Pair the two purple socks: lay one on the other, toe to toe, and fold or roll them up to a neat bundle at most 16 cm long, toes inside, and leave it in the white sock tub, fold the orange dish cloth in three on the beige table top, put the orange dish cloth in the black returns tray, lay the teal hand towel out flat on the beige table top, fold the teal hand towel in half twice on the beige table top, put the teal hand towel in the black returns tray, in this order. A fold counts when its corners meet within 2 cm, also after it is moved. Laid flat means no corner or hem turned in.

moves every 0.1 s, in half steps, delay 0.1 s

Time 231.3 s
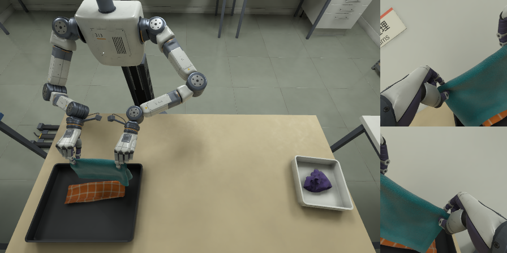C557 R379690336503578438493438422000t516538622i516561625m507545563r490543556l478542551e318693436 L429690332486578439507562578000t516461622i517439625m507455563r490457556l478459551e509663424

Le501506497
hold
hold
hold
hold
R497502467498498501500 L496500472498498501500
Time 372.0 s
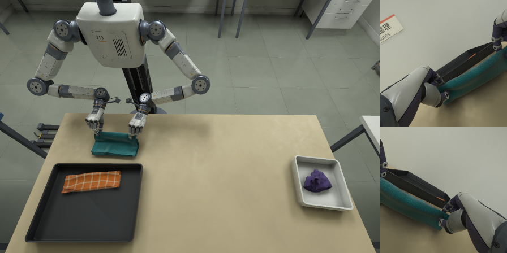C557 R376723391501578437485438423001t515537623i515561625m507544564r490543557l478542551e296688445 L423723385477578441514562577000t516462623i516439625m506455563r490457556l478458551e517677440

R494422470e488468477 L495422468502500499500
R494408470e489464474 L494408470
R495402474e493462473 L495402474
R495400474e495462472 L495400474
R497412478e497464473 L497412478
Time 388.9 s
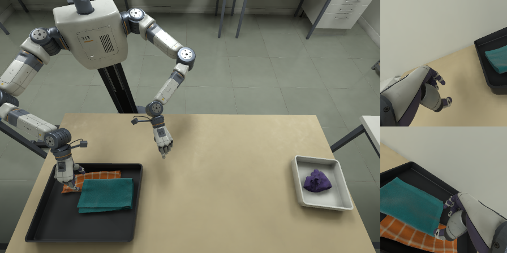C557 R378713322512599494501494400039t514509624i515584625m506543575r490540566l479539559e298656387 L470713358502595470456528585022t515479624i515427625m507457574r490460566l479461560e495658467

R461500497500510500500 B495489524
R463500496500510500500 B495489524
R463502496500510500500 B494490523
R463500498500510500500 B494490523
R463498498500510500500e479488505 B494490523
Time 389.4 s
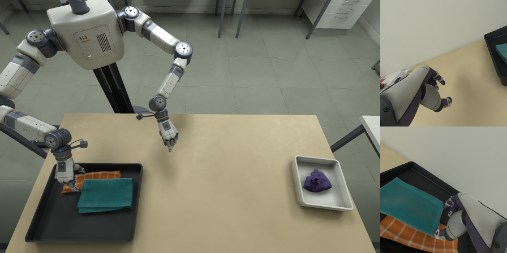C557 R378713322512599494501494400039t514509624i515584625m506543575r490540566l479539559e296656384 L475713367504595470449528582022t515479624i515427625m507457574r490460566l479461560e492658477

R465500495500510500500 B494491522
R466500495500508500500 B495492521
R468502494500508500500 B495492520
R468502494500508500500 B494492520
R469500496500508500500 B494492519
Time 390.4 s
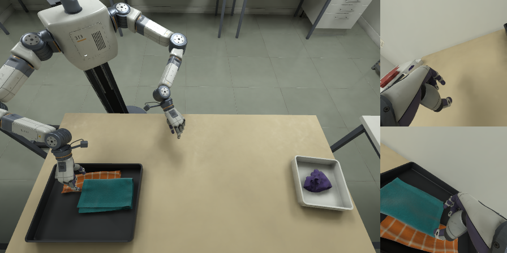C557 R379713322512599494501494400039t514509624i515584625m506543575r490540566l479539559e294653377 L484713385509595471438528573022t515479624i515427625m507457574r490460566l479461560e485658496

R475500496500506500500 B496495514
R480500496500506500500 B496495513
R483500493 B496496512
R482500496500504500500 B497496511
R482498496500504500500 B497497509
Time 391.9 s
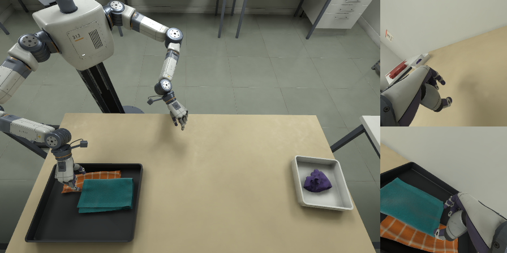C557 R378713322513599494501494400039t514509624i515584625m506543575r490540566l479539559e293652374 L488713397511595472432528567022t515479624i515427625m507457574r490460566l479461560e478658508

hold
R499500498498498501500t501501500i500499500
R495502493492486503500t501503500i500496500m500500499
R489504487487474506500t501509500i501491500m500500497r500501498l500501498
R486506484484468508500t500502500i500498500m500500499r500501500l499500500
R486504484483466506500t500508499i500493499m500500499r500500499l500500499
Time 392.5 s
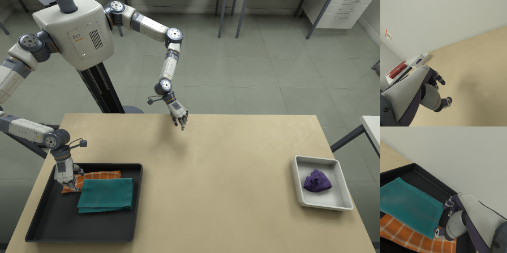C557 R378713320511599490510489401034t515513624i515580625m506544574r490540565l479539559e291651374 L488713397511595472432528567022t515479624i515427625m507457574r490460566l479461560e478658508

R486504484482466504500t499500500i499501500m500500502r500500501l500500501
R485506482482466502500t500502500i500499500m500500501
R485506482481466500500m500500501r500500501
R485504482481468500500t500499500
R486506484481468500500t500505500i500495500
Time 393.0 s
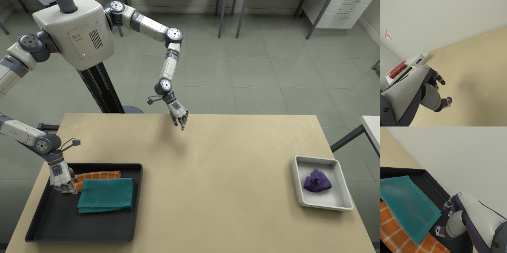C557 R374714315512597478540475412028t515517624i515577625m506543574r490540566l479539559e284650377 L488713397511595472432528567022t515479624i515427625m507457574r490460566l479461560e478658508

R485506482480466498500t500504500i500496500
R483506481482468496500t500505500i500496500
R483506481481468494500t500503500i500497500
R485506480481468494500i500497500
R485504482482468491500t500508499i500492499m500500497r500500498l500500498
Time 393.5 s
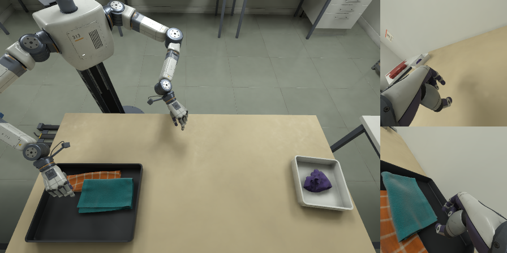C557 R370716309524591465565458436020t515522624i516571625m506543574r490540566l479539559e277649381 L488713397511595472432528567022t515479624i515427625m507457574r490460566l479461560e478658508

R488504485487472492500t500501500i500498500m500501500r500499500l501500500
R489508487489476493500t500507499i500493499m500500499r500500499l500500499
R491506486489478493500t500501500i500499500m500500502r500500501l500500501
R486510484489476493500t500499501i499501501
R484512478486472490500t500500501i500499500m500500501e512578523
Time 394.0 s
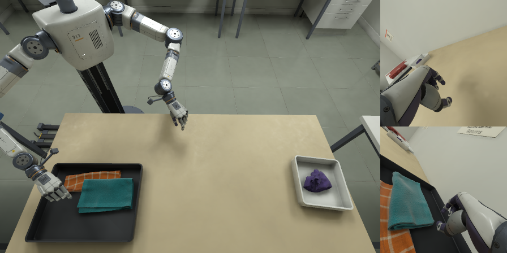C557 R368717306537585462574449456011t515528624i516565625m506544573r490540565l479539559e275658384 L488713397511595472432528567022t515479624i515427625m507457574r490460566l479461560e478658508

R485524476487474488500t500499500i499500500
R490540476489476487500t500505499i500495499
R502544480492484490500t500501500i499500500
R508548487t500505499i500497499
R508534493t501510498i502491498m500500497r500500498l501500498
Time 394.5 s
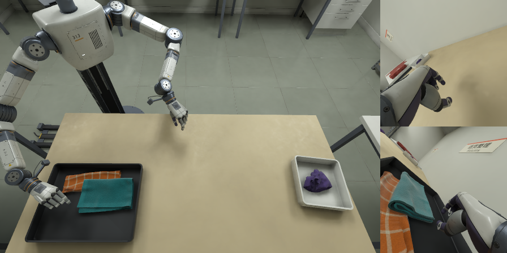C557 R365724300552577464576438478010t515529624i515564625m506543574r490540566l478539559e284677388 L488713397511595472432528567022t515479624i515427625m507457574r490460566l479461560e478658508

R504514499t501515496i502486496r500500497 L500500500
Rt499496501i499503501m500500499r500500499l501500500
Rt499491502m500500502r500500502l500500502
hold
R511508500t500496501m500500502
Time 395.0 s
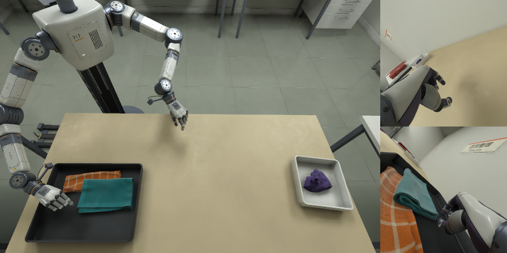C557 R366729299553577463576438478005t515533623i516561625m506543572r490540565l479539559e287680388 L488713397511595472432528567022t515479624i515427625m507457574r490460566l479461560e478658508

R522516503
R529518503
R526512502
R521504499
R519500500
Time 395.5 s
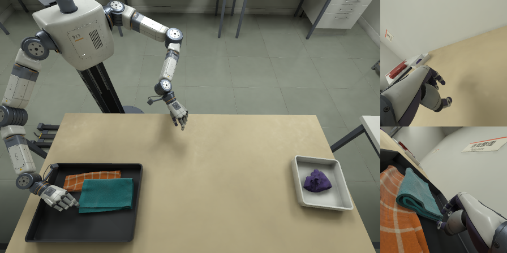C557 R371732300552577464576438478010t515529624i515564625m506544574r490540566l479539560e292682387 L488713397511595472432528567022t515479624i515427625m507457574r490460566l479461560e478658508

R517496500
R513492500
R512492498
R510492499
R512492498
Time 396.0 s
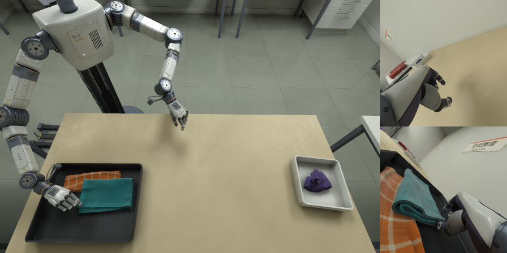C557 R375731300552577463576438478010t515529624i515564625m506544574r490540566l479539560e293682386 L488713397511595472432528567022t515479624i515427625m507457574r490460566l479461560e478658508

R512494498
R510498499
hold
hold
hold
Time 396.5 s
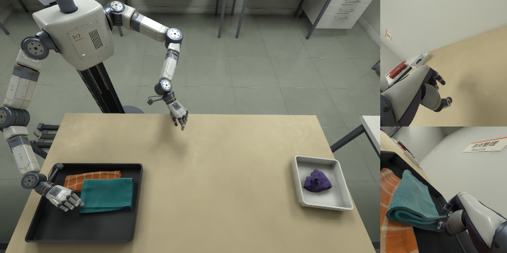C557 R378730299552577463576438478010t515529624i515564625m506544574r490540566l479539560e295682386 L488713397511595472432528567022t515479624i515427625m507457574r490460566l479461560e478658508

R500500500
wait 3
R496500501
R492500503
R491500503
R491500503
hold
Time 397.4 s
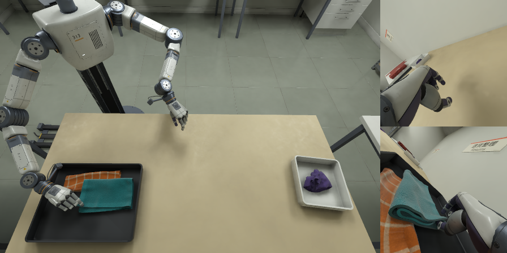C557 R376730300552577463576438478010t515529624i515564625m506544574r490540566l479539560e293681386 L488713397511595472432528567022t515479624i515427625m507457574r490460566l479461560e478658508

R498500501
hold
hold
R496496499
R492494501
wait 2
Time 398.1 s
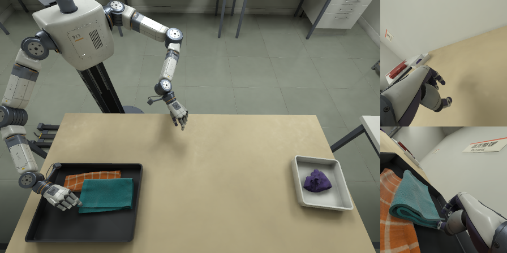C557 R375729300552577463576438478010t515529624i515564625m506544574r490540566l479539560e292681386 L488713397511595472432528567022t515479624i515427625m507457574r490460566l479461560e478658508

hold
R504498499
R510498499
R512498498
R514500497
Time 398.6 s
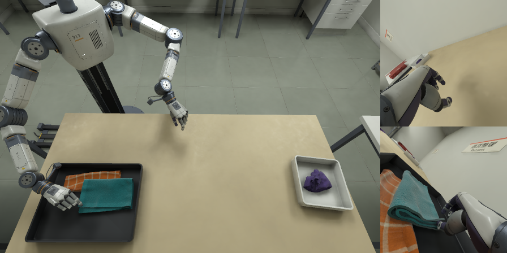C557 R376729300552577463575438478010t515529624i515564625m506544574r490540566l479539560e292681386 L488713397511595472432528567022t515479624i515427625m507457574r490460566l479461560e478658508

R514500497
R515500499
hold
hold
R500500500
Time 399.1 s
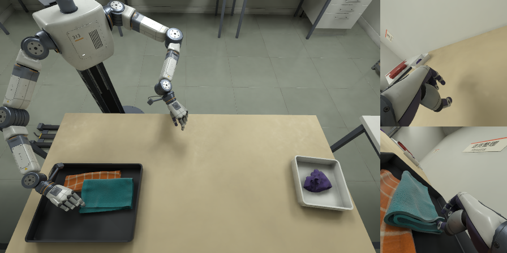C557 R379729299552577463576438478010t515529624i515564625m506544574r490540566l479539560e294681386 L488713397511595472432528567022t515479624i515427625m507457574r490460566l479461560e478658508

hold
Rt500501500
R498502501t501506499i501496499m500500499r500500499l500500499
R496502501t500505500i500496500m499500500r499500500l500499500
R494504500t500504500r500500501
R494504500t500503501i500498501r500500501
R494504502t500503500i500496500
R496502501t500504499m501500500r500500499l500501499
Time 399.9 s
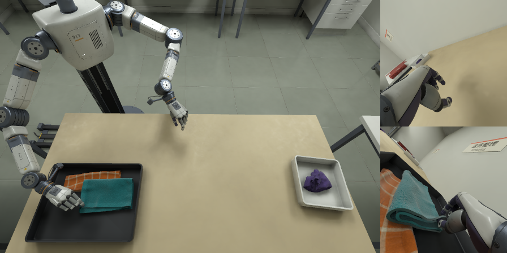C557 R378729300552577463576438478003t515534625i516560625m506543574r490540566l479539560e294681386 L488713397511595472432528567022t515479624i515427625m507457574r490460566l479461560e478658508

R494502502t500505500i501496500l500501500
R494504502i501496500
Rt500504500i501496500
Rt500506500i501495500
Rt500507499i501494499
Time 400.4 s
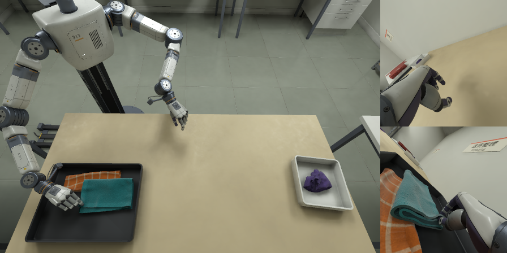C557 R376730300552577463576438478000t515539625i517556626m507543574r490540566l478539560e293682386 L488713397511595472432528567022t515479624i515427625m507457574r490460566l479461560e478658508

Ri501493498
Rt500506498i500494498
Rt500511496i501489496m500500499r500500499l501500499
Rt501516494i502483494m500500497r500500497l501500497
Rt501518493i503482493
Rm500500497r500500497l501500497
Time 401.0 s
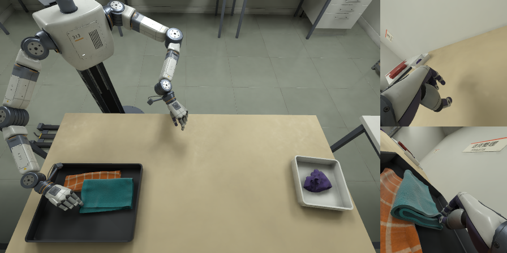C557 R376730300552577463576438478000t515540625i516554626m507544572r490540564l479539558e293682386 L488713397511595472432528567022t515479624i515427625m507457574r490460566l479461560e478658508

R497498497m500500497r500500497
R492496496m500500497l500500498
R490496495m500500497r500500497l500500498
R490496497m500500497l500500498
Rm500500497r500501497l500501498
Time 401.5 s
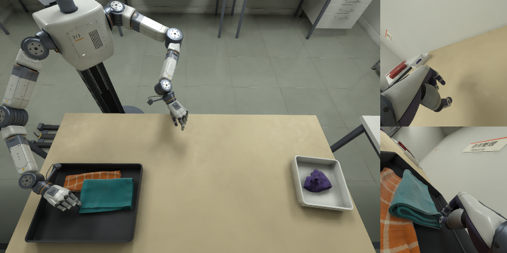C557 R375730299552577463576438478000t515540625i516554626m507544568r490540560l479540554e293681386 L488713397511595472432528567022t515479624i515427625m507457574r490460566l479461560e478658508

Rm500500497l500501498
Rm500500497l500501498
Rm500501498r500501499
Rl500501499
R500502494m500501499r499501499
R502502489r499501499
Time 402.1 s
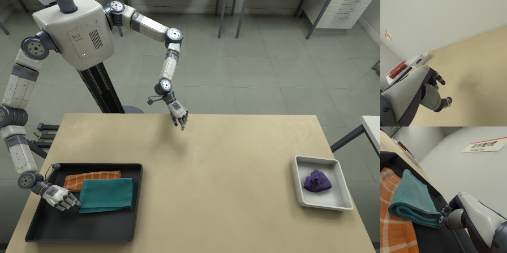C557 R374729299552577463576438478000t515540625i516554626m507545563r490541557l478541551e292681386 L488713397511595472432528567022t515479624i515427625m507457574r490460566l479461560e478658508

R503502484r499502499
R503504484
R501504485
R502504487
R501500491
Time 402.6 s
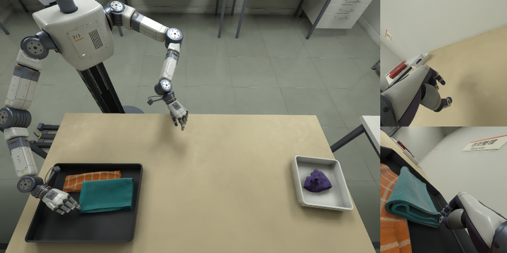C557 R375730295552577464576438478000t515540625i516554626m507545563r489543556l478542551e297681384 L488713397511595472432528567022t515479624i515427625m507457574r490460566l479461560e478658508

hold
hold
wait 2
R499502498
R501502496t501517494
R502500495t501512495i502488495m500499503r500499502l500500501
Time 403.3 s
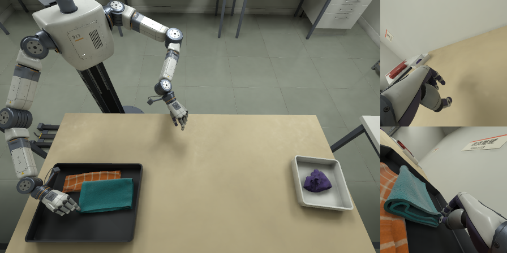C557 R375730294552577463576438478000t515540625i516554626m507545563r489543556l478542551e299681384 L488713397511595472432528567022t515479624i515427625m507457574r490460566l479461560e478658508

R503498497t500503498i500497498m500499506r500499503l501498505
R504498499t500495499i500505499m499499509r500498508
R506498500m500500505r500499505l501498506
R506496500t500491500i499508500m500500502
R504496499m500500502r500500502
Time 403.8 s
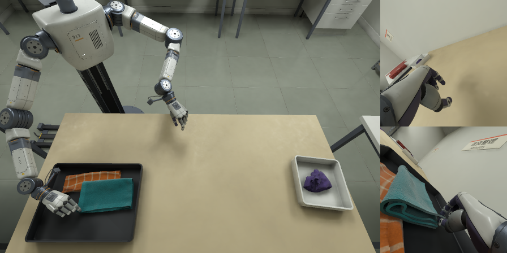C557 R376730294552577464576438478000t515536624i516558625m506544571r490541563l479539557e300681383 L488713397511595472432528567022t515479624i515427625m507457574r490460566l479461560e478658508

R489498498t500496500l500500502
R474498498m500500502r500500502
R466496501m500500502r500500502
R465494502t500499500
R463488504r500499501
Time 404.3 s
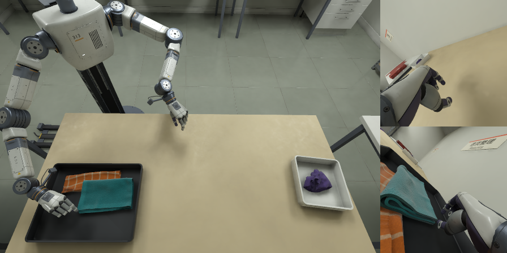C557 R371729294552577463576438478008t515531624i515563625m506544574r490541566l478539560e298680384 L488713397511595472432528567022t515479624i515427625m507457574r490460566l479461560e478658508

R464486506
R478490503
R492496501
hold
hold
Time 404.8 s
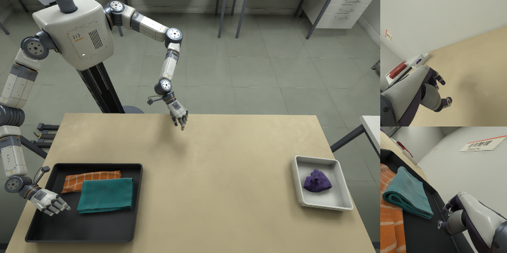C557 R365727294552577463576438478009t515530624i515564625m506544574r490540566l478539560e291678385 L488713397511595472432528567022t515479624i515427625m507457574r490460566l479461560e478658508

R519500500
R537498498
R548500498
R545502497
R533510497
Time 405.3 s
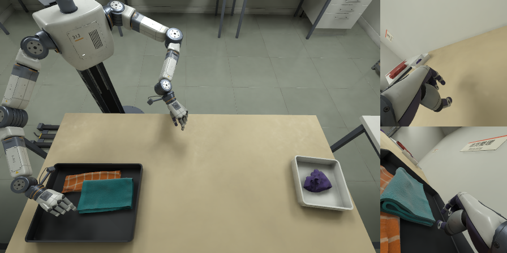C557 R373727294553577464575438478009t515530624i515564625m506544574r490540566l478539560e295679384 L488713397511595472432528567022t515479624i515427625m507457574r490460566l479461560e478658508

R516518499
R506524500
R502524499
R500516500
R500506500
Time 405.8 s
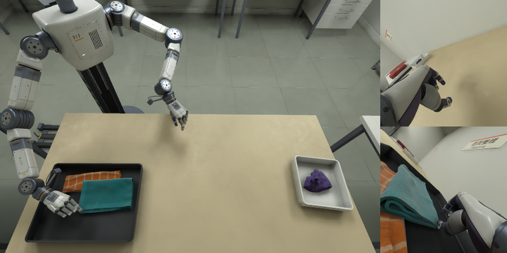C557 R377732294552577464576438478008t515530624i515564625m506544574r490540566l478539560e302681383 L488713397511595472432528567022t515479624i515427625m507457574r490460566l479461560e478658508

hold
Rt500499501
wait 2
Rt501498501
hold
R500500500t501497500
R500490500t500497500
R498478501
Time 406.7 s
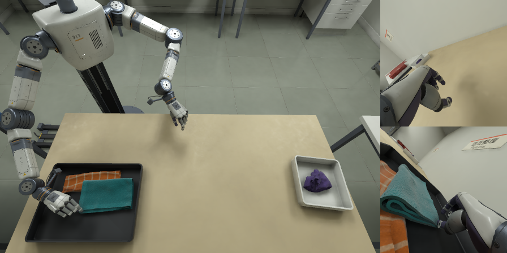C557 R376731294552577463576438478008t515531625i515564625m506544574r490540566l478539560e302682383 L488713397511595472432528567022t515479624i515427625m507457574r490460566l479461560e478658508

R494472500
R489472500t501500500
R475480500t500501500
R463490502
R456496502
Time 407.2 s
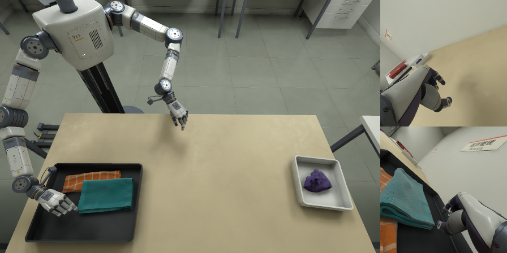C557 R373726294552577463576438478010t515529625i515564625m506544574r490540566l478539560e296679383 L488713397511595472432528567022t515479624i515427625m507457574r490460566l479461560e478658508

R461498503
R475498502
R492500501
hold
hold
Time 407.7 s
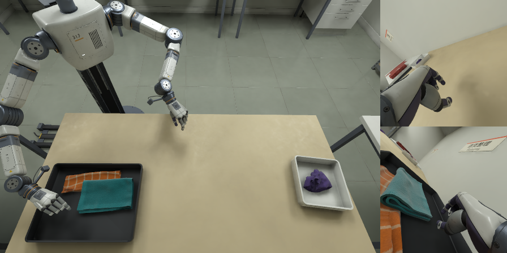C557 R366725294552577463575438478009t515529625i515564625m506544574r490540566l478539560e291677385 L488713397511595472432528567022t515479624i515427625m507457574r490460566l479461560e478658508

R498476511502500506500
R496448525502500512500
R495428535503500516500
R499426545508500516500t500499500i500501500
R503432558510504516500
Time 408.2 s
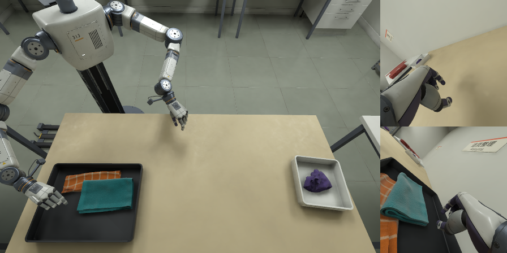C557 R365714300545582465581445477009t515529625i515564625m506544574r490540566l478539560e281668384 L488713397511595472432528567022t515479624i515427625m507457574r490460566l479461560e478658508

R507444569512508517500t500498500i500503500
R508462565513510512500
R505476551511510507500
R505488545512508504500
R504490543512508504500
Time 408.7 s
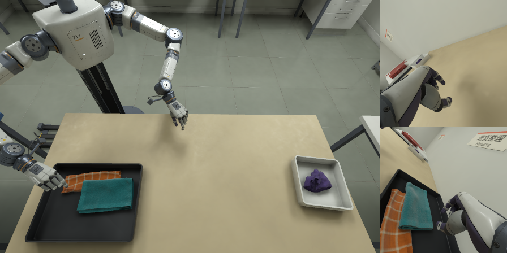C557 R366703316533589470584457466013t515527625i515566625m506544575r490540566l478539560e270645385 L488713397511595472432528567022t515479624i515427625m507457574r490460566l479461560e478658508

R504490537510506505500
R503494520
R503500508503502501500
Re499510503 Le500498500
R502500499
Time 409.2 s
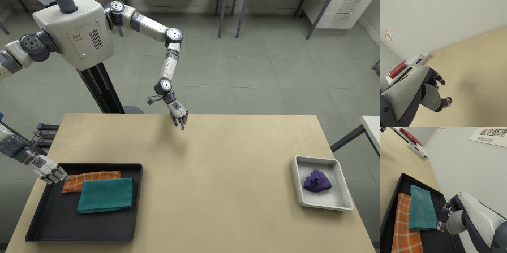C557 R367702322530592474583461461013t515527625i515566625m506544575r490540566l478539560e268641386 L488713397511595472432528567022t515479624i515427625m507457574r490460566l479461560e478658508

hold
Re499512503 Le500500500
hold
Re498516505
hold
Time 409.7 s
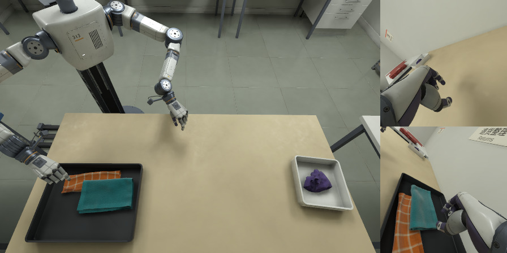C557 R367702322530592474583462461013t515527625i515566625m506544575r490540566l478539560e267643387 L488713397511595472432528567022t515479624i515427625m507457574r490460566l479461560e478658508

Re496516506
Re498522505
Re496528508
Re500530506
Re501538508
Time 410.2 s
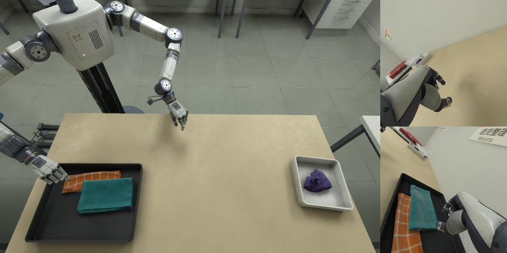C557 R367702322530592474583462461013t515527625i515566625m506544575r490540566l478539560e267648388 L488713397511595472432528567022t515479624i515427625m507457574r490460566l479461560e478658508

Re500548513
Re503558516
Re507566519
Re514574521
Re519576523
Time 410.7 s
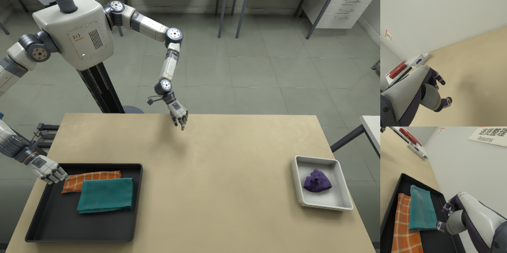C557 R367702322530592474583462461013t515527625i515566625m506544575r490540566l478539560e267662392 L488713397511595472432528567022t515479624i515427625m507457574r490460566l479461560e478658508

Re525576523
Re531574523
Re540576522
Re546572522
Re550568521
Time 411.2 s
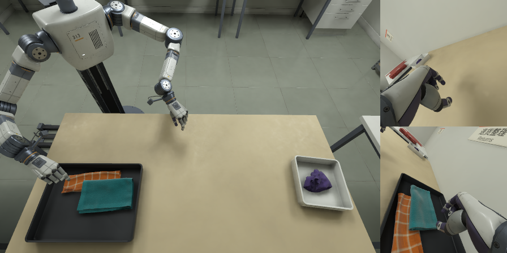C557 R367702322530592474583461461013t515527625i515566625m506544575r490540566l478539560e274682398 L488713397511595472432528567022t515479624i515427625m507457574r490460566l479461560e478658508

Re556562521
Re562558521
Re566552519
Re570548518
Re573544515
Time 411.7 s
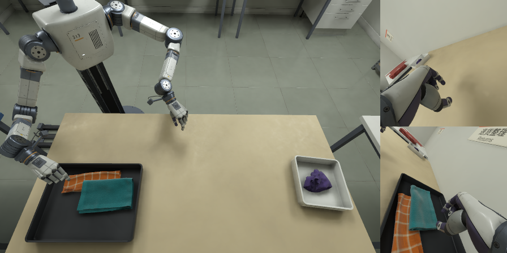C557 R367702322530592474583461461013t515527625i515566625m506544575r490540566l478539560e293700405 L488713397511595472432528567022t515479624i515427625m507457574r490460566l479461560e478658508

R501498502t500498500i500502500e575538514
R505490532508506504500e550528521
R510478571516514509500t500497500i499502500e519520525
R510474590520518510500e502514523
R509476581520518508500i500501500
